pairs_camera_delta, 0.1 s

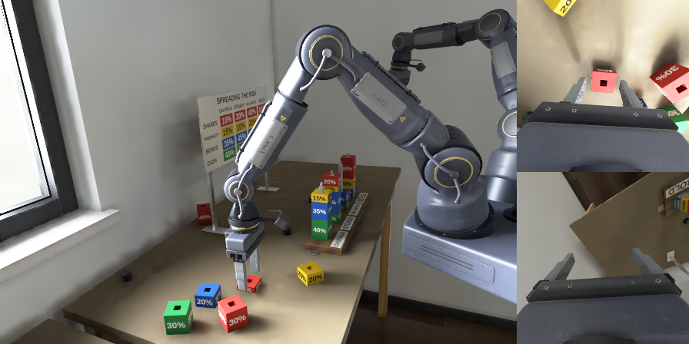R 536 -283 1413, -5 91 41, -76 24 -61, 110. L -21 241 823, 7 96 28, -36 29 -89, 63. Base. Camera 493, -6 -96 -29

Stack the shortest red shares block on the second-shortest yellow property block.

R: position x=+0 y=+0 z=+0 | L: position x=+0 y=+12 z=+3 rotation rx=+0.0 ry=+0.0 rz=+0.1 grip=-9 | base forward=+0 left=+0 turn_left=+0.0
